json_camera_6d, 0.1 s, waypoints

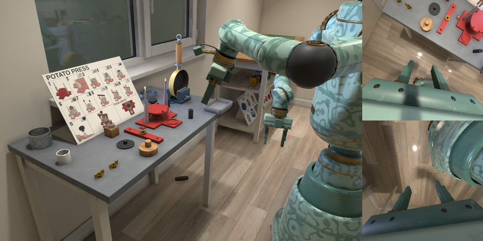R 400 96 1179, -9 96 25, 96 15 -23, 60. L 84 -75 888, -33 81 48, 27 -41 87, 46. Base. Camera 1312, 1 -91 -42
{"right": {"position": [0.400, 0.096, 1.179], "rotation": [0.255, -0.220, 0.942, 0.963, 0.149, -0.225], "gripper": 0.060}, "left": {"position": [0.084, -0.075, 0.888], "rotation": [-0.904, -0.419, 0.088, 0.274, -0.406, 0.872], "gripper": 0.046}, "base": [0.000, 0.000, 0.000]}

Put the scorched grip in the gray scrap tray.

{"right": {"position": [0.360, 0.091, 1.188], "rotation": [0.298, -0.197, 0.934, 0.917, 0.331, -0.223], "gripper": 0.060}, "left": {"position": [0.084, -0.075, 0.888], "rotation": [-0.903, -0.419, 0.092, 0.276, -0.404, 0.872], "gripper": 0.045}, "base": [0.000, 0.000, -0.001]}
